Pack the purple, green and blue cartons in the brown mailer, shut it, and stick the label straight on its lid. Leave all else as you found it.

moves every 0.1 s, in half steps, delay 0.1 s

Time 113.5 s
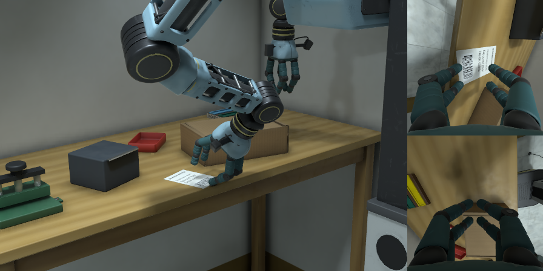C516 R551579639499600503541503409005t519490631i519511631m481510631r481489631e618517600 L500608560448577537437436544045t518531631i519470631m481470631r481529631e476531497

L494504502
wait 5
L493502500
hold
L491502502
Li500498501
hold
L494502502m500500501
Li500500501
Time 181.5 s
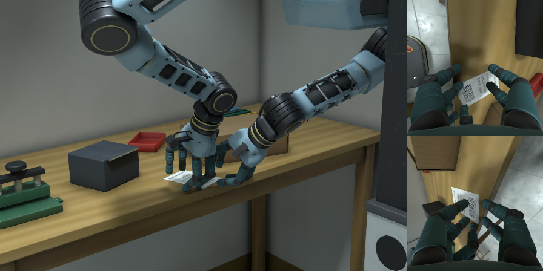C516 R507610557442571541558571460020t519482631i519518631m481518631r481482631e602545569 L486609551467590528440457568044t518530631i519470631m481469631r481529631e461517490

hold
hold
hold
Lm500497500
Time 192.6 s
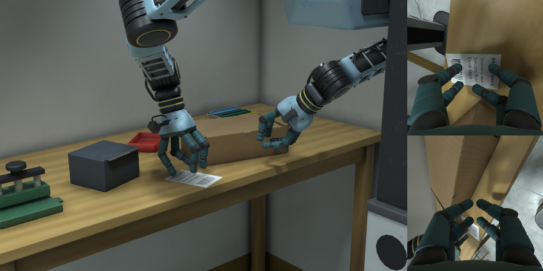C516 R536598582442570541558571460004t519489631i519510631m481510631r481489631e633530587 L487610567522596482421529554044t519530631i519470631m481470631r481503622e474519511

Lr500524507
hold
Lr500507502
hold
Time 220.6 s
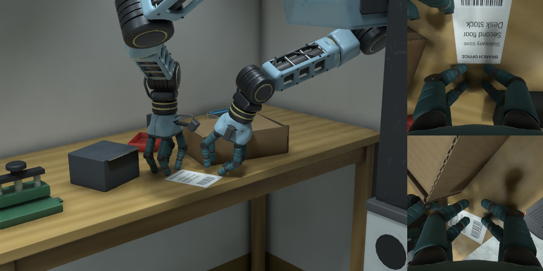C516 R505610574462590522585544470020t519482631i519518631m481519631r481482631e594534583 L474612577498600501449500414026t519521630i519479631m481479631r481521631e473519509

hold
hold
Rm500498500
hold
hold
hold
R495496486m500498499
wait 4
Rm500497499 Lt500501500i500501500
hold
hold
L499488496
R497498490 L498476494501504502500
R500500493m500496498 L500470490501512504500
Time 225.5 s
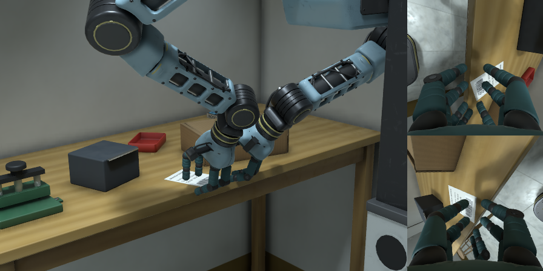C516 R511609560440575528568567469020t519482631i519518631m481517631r481482631e607541578 L494610545461583539442444559027t519522631i519479631m481479631r481521631e463518493

hold
hold
hold
R505494504497504500500t500501499i500498499m500498499r500503499
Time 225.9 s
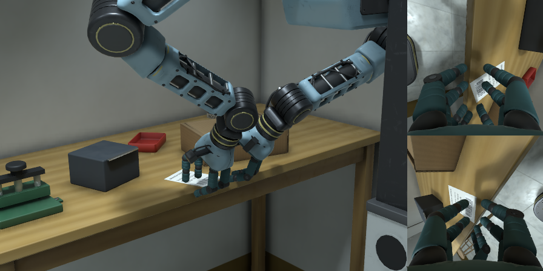C516 R511609560440575528568567469020t519482631i519518631m481517631r481482631e607541578 L494611546461583540442444559027t519522631i519479631m481479631r481521631e463519494

R507490510492510499500t500506498i500491497m500492497r500509497
R513484520483520498500t500501500i500497500m500498500r500503500
R515480524478526497500t500505499i500492498m500493498r500508498
R516482521472530496500t500500502i500502502m500502502r500498502
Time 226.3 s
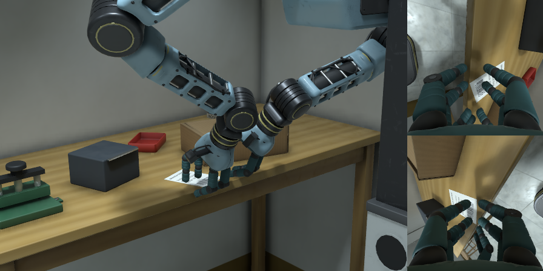C516 R512607562442577527566564460012t519485630i519513630m481513629r481487630e608541578 L494611546461583540442445559027t519522631i519479631m481479631r481521631e463519494

R510488513472532496500t500503500i500496499m500496500r500504499
R506494505471534494500t500498501i500503501m500503502r500497501
R503496500471534494500t500499500r500497501
R502498499469534496500i500503501
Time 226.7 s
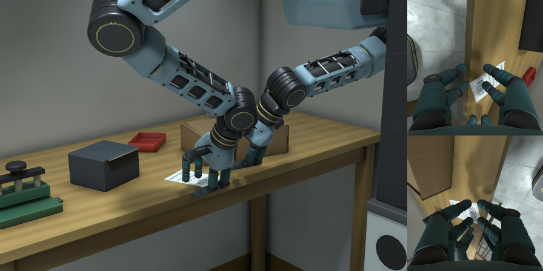C516 R514606564450583524558553438010t519486631i519512630m481512630r481488630e610540579 L494611546461583540442445559027t519522631i519479631m481479631r481521631e463519494

R502498499469534496500
R503500498471534494500
R504500499471534494500
R503500498471534494500
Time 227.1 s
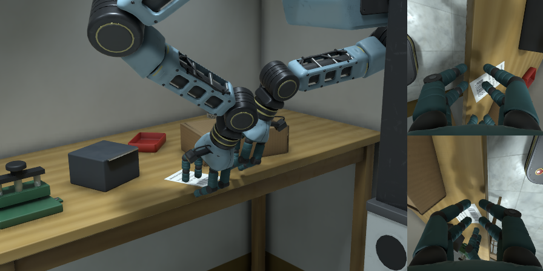C516 R514606564457588518544538419012t519485631i519514631m481514631r481486631e609541578 L494611546461583540442445559027t519522631i519479631m481479631r481521631e463519494

R502498499471534494500
R502498499471534494500
R503498500469534496500
R504500499469534496500
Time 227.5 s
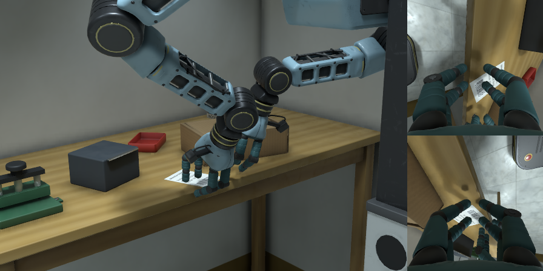C516 R514606564463592510527521406012t519485631i519514631m481514631r481486631e608542576 L494611546461583540442445559027t519522631i519479631m481479631r481521631e463519494

R504500499469534496500
R504500499471532494500
R502498499472532496500
R502498499472534496500
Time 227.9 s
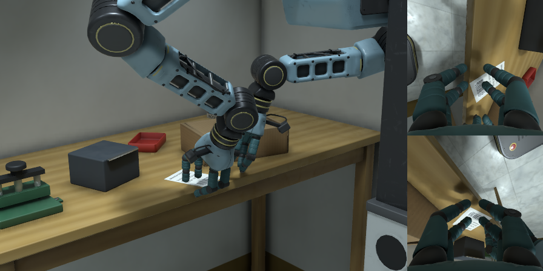C516 R515606564467594500507503400012t519485631i519514631m481514631r481486631e608543574 L494611546461583540442445559027t519522631i519479631m481479631r481521631e463519494

R504500499471534494500
R504502499471534494500
R504500499469534496500
R503500500469534496500
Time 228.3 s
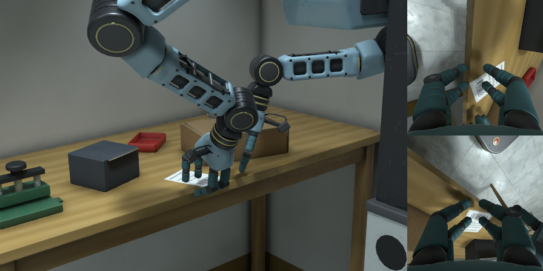C516 R515606563468594490487485402012t519485631i519514631m481514631r481486631e608544573 L494611546461583540442445559027t519522631i519479631m481479631r481521631e463519494

R504500499469534496500
R501502494471532494500
R494506489472534496500
R488510481472534496500
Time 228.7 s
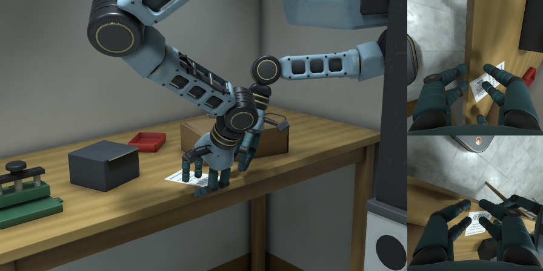C516 R515606563468592479467468411012t519485631i519514631m481514631r481486631e609545571 L494611546461583540442445559027t519522631i519479631m481479631r481521631e463519494

R483512478472534496500
R483512478474528495500
R486512481478524497500
R491512484486516498500
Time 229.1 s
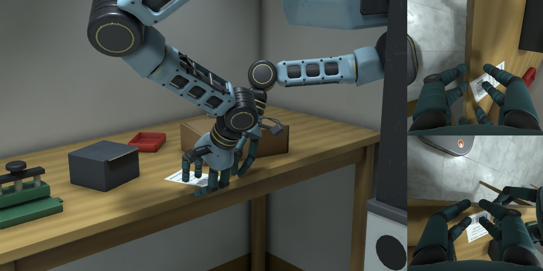C516 R512608559466589470450456425012t519485631i519514631m481514631r481486631e607546567 L494611546461583540442445559027t519522631i519479631m481479631r481521631e463519494

R496514491492510499500
hold
hold
hold
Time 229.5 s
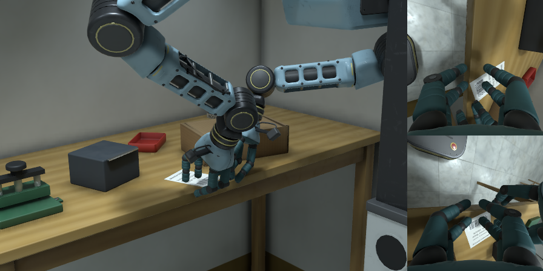C516 R511611557465588467445453431012t519485631i519514631m481514631r481486631e605547565 L494611546461583540442445559027t519522631i519479631m481479631r481521631e463519494

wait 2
R502502499
R502504499
R500506500
R500504500
R500504500
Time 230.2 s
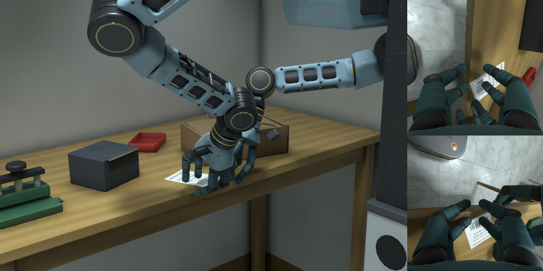C516 R511611558465588468445453431012t519485631i519514631m481514631r481486631e605547565 L494611546461583540442445559027t519522631i519479631m481479631r481521631e463519494

hold
hold
R502502499r500498501
Rr500497501
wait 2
R502500499496500495500r500496501
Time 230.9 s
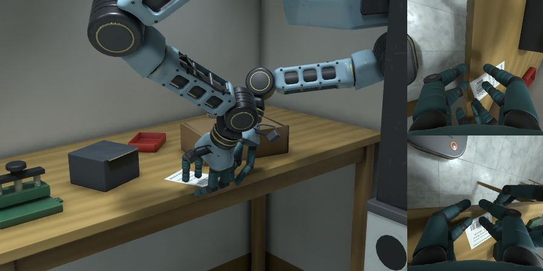C516 R511612558465588468445453431012t519485631i519514631m481514631r481487630e605547565 L494611546461583540442444559027t519522631i519479631m481479631r481521631e463519494

R499500498493500490500
R499500498493500490500r500495502
hold
R500502500r500494502
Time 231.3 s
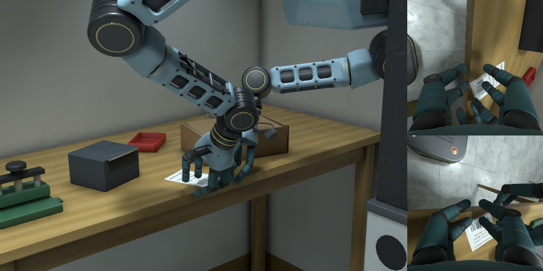C516 R511612558468588465443453433012t519485631i519514631m481514631r481487630e602547566 L494611546461583540442445559027t519522631i519479631m481479631r481521631e463519494

R500502500
R497502500
R494502502r500493502
R492502503
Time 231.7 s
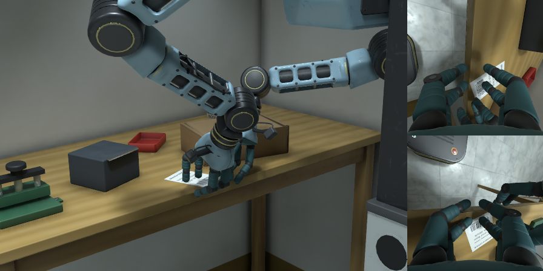C516 R510612558469588465443453433012t519485631i519514631m481514631r481487630e602546566 L494611546461583540442444559027t519522631i519479631m481479631r481521631e463519494

R495502504r500493503
R495502504
R495502504r500492503
R492502503
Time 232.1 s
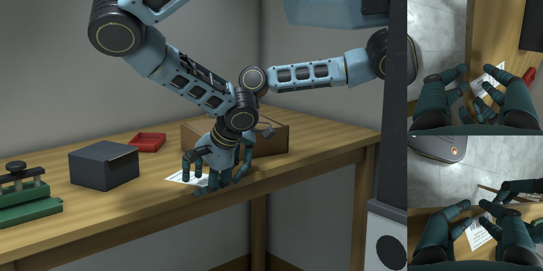C516 R510612558469588465443453433012t519485631i519514631m481514631r481487630e600546566 L494611546461583540442444559027t519522631i519479631m481479631r481521631e463519494

R491502504r500491503
hold
Rr500490503
hold
R492504506
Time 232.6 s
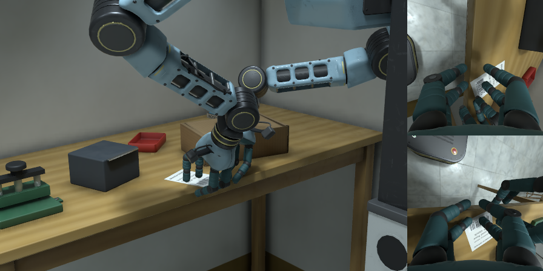C516 R510611558469588464443453433012t519485631i519514631m481514631r481487631e600546566 L494611546461583540442444559027t519522631i519479631m481479631r481521631e463519494

Rr500490503
hold
Rr500489503
Rr500489504
hold
Rr500488504
R492502506
hold
R492500506r500487503
hold
R492500506
Rr500488503
hold
R493500508
hold
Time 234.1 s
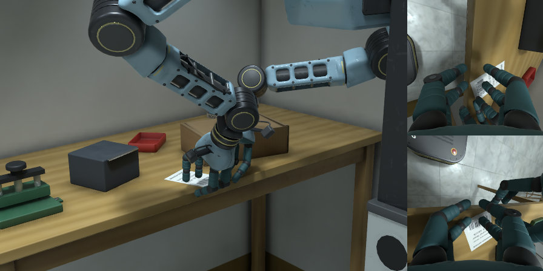C516 R509611558470588464443453433012t519485631i519514631m481514631r481485631e599546566 L494611546461583540442444559027t519522631i519479631m481479631r481521631e463519494

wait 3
Rr500490503
hold
hold
R492500509502500499500r500490502
hold
Rr500491502
hold
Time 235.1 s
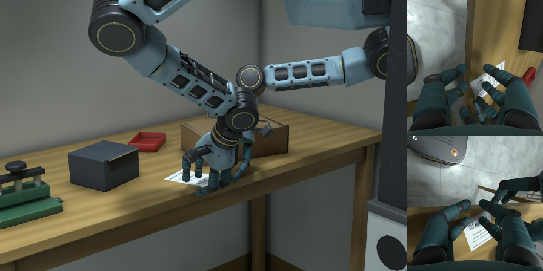C516 R509611558471589464442454433012t519485631i519514631m481514631r481484632e599546566 L494611546461583540442444559027t519522631i519479631m481479631r481521631e463519494

R494500509501500502500
hold
Rr500492501
hold
Rr500493501
Rr500493502
hold
Rr500494502
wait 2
R493498510501500502500
R493498510500500500500r500495501
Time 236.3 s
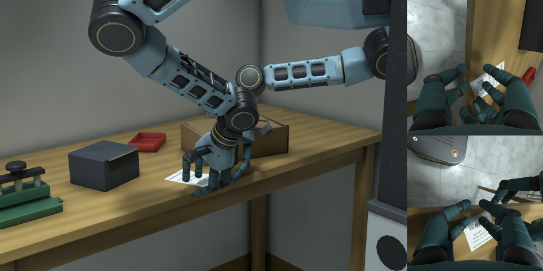C516 R509611558471589464442454433012t519485631i519514631m481514631r481484631e598546566 L494611546461583540442444559027t519522631i519479631m481479631r481521631e463519494

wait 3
R493498508
Rr500496501
hold
hold
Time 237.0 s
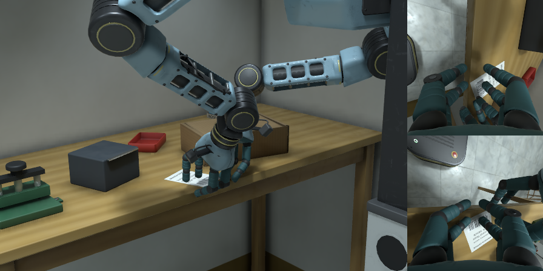C516 R509611558472588463441454434012t519485631i519514631m481514631r481484631e598545566 L494611546461583540442444559027t519522631i519479631m481479631r481521631e463519494

R492498509501500502500
Rr500497501
R490496507
hold
Rr500498501
hold
Rr500499500
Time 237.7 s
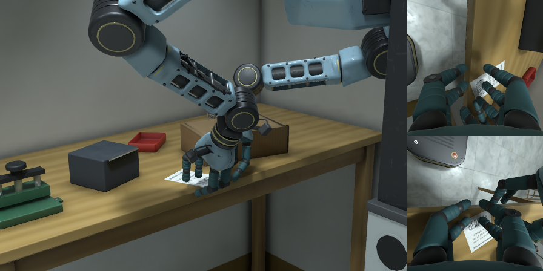C516 R509610558473588462441454434012t519485631i519514631m481514631r481484632e597545566 L494611546461583540442444559027t519522631i519479631m481479631r481521631e463519494

hold
Rr500501500
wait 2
R490498507501500502500
Rr500501499
hold
R490496507501500502500r500502499
hold
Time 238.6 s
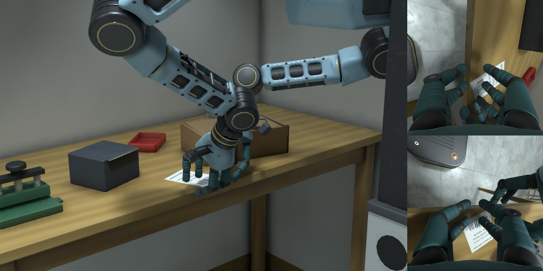C516 R509611558473589462440454434012t519485631i519514631m481514631r481484631e597545566 L494611546461583540442444559027t519522631i519479631m481479631r481521631e463519494

R490496507
Rr500503499
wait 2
Rr500504499
R489494506501500502500
hold
Rr500505499
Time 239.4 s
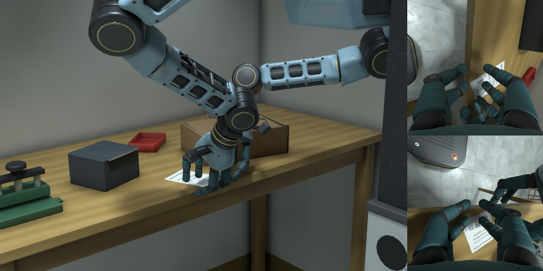C516 R509610558474589461440454435012t519485631i519514631m481514631r481484631e596545566 L494611546461583540442444559027t519522631i519479631m481479631r481521631e463519494

hold
Rr500506498
Rr500507498
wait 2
Rr500508497
R489496506501498502500
hold
R489494506r500509497
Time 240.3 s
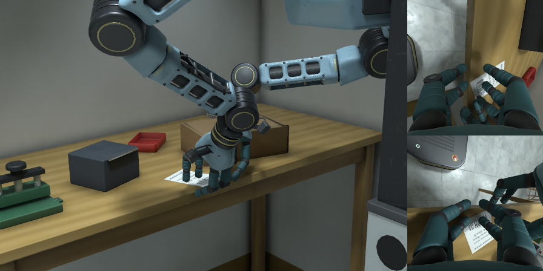C516 R509610558475589461439454435012t519485631i519514631m481514631r481484632e596545567 L494611546461583540442444559027t519522631i519479631m481479631r481521631e463519494

R489494506502500503500
hold
Rr500510496
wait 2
R488494507r500511496
hold
R486492508r500511495
Rr500512495
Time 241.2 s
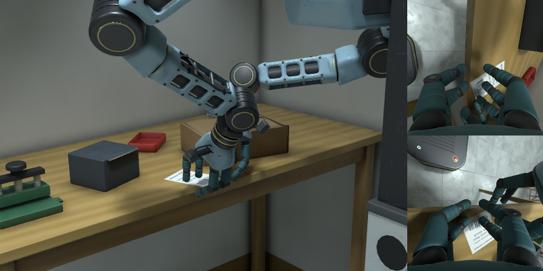C516 R509610558476589461439455435012t519485631i519514631m481514631r481484632e595545567 L494611546461583540442444559027t519522631i519479631m481479631r481521631e463519494

hold
hold
Rr500512495
hold
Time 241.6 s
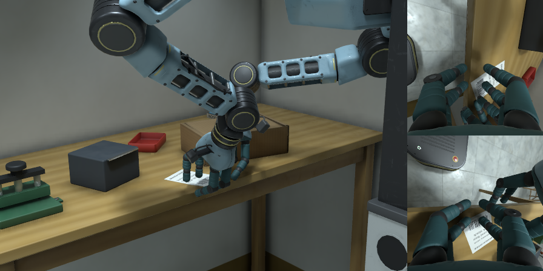C516 R509610558476589461439455435012t519485631i519514631m481514631r481484631e595544567 L494611546461583540442444559027t519522631i519479631m481479631r481521631e463519494

hold
Rr500512495
R486494508
Rr500512495
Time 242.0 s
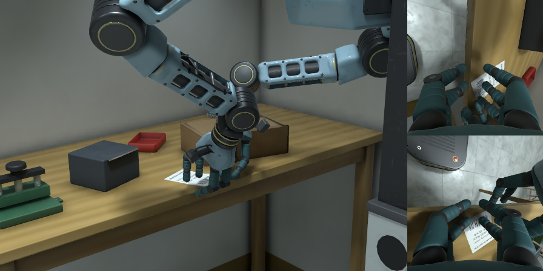C516 R509610558476589461438455435012t519485631i519514631m481514631r481485631e595544567 L495611546461583540442444559027t519522631i519479631m481479631r481521631e463519494

Rr500511496
Rr500508497
R499498498r500495502
Rr500491504
